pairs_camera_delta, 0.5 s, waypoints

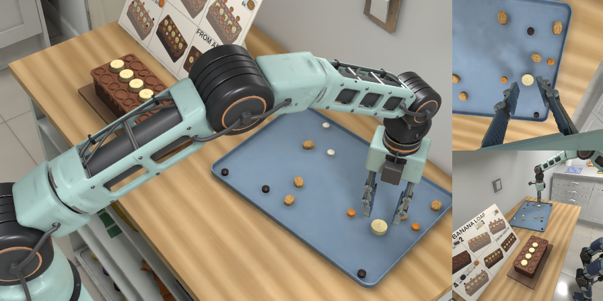R 297 112 1280, 0 69 72, 93 27 -26, 41. Base. Camera 1066, 0 -69 -72

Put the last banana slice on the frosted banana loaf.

position x=+1 y=+22 z=+23 rotation rx=+0.0 ry=+0.1 rz=-0.1 | base forward=+0 left=+0 turn_left=+0.0
